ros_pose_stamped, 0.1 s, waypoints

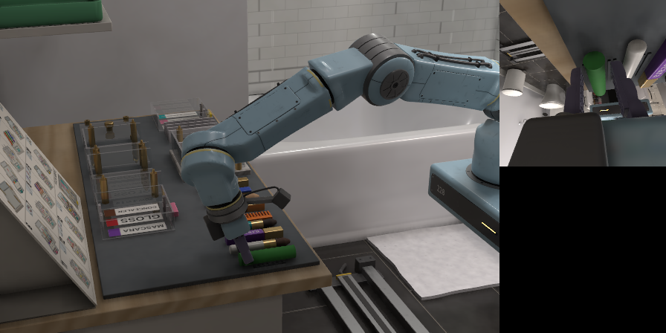R 677 148 38, -31 1 -95, -1 -100 0, 31. Base. Camera 966 1194 665, -25 -88 -39, -96 28 -1
pose: {position: {x: 0.6768, y: 0.1481, z: 0.0380}, orientation: {x: -0.987, y: 0.005, z: 0.158, w: 0.003}}
gripper: {position: 0.0310}
base: {forward: 0.0000, left: 0.0000, turn_left: 0.000}

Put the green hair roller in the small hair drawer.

pose: {position: {x: 0.6766, y: 0.1457, z: 0.0314}, orientation: {x: -0.988, y: 0.005, z: 0.157, w: 0.003}}
